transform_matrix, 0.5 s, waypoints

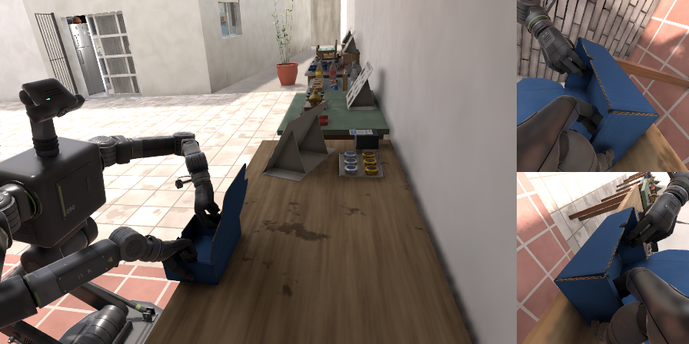R 523 -123 31, 52 0 -85, 0 100 0, 7, tips 15 35 124, 22 58 124, 6 56 124, -10 44 54, -22 42 51. L 521 105 44, 51 -2 -86, 1 100 -1, 15, tips 13 -33 122, 23 -64 124, 5 -62 122, -10 -43 56, -22 -42 51. Base. Camera 910 -783 664, -22 88 -42, 97 21 -8
right matrix: -0.855 -0.003 0.519 0.523 -0.001 1.000 0.004 -0.123 -0.519 0.003 -0.855 0.031; gripper: 0.007; thumb: 0.015 0.035 0.124; index: 0.022 0.058 0.124; middle: 0.006 0.056 0.124; ring: -0.010 0.044 0.054; little: -0.022 0.042 0.051
left matrix: -0.860 0.011 0.511 0.521 0.002 1.000 -0.018 0.105 -0.511 -0.014 -0.860 0.044; gripper: 0.015; thumb: 0.013 -0.033 0.122; index: 0.023 -0.064 0.124; middle: 0.005 -0.062 0.122; ring: -0.010 -0.043 0.056; little: -0.022 -0.042 0.051
base: 0.000 0.000 0.000

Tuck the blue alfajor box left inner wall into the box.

right matrix: -0.866 -0.003 0.500 0.520 -0.001 1.000 0.003 -0.125 -0.500 0.001 -0.866 0.011; gripper: 0.000; thumb: 0.016 0.046 0.120; middle: 0.006 0.055 0.123; ring: -0.010 0.043 0.056; little: -0.021 0.042 0.051
left matrix: -0.867 0.011 0.499 0.520 0.007 1.000 -0.010 0.108 -0.499 -0.005 -0.867 0.037; gripper: 0.000; thumb: 0.022 -0.067 0.106; index: 0.021 -0.049 0.119; middle: 0.005 -0.045 0.115; little: -0.021 -0.041 0.052
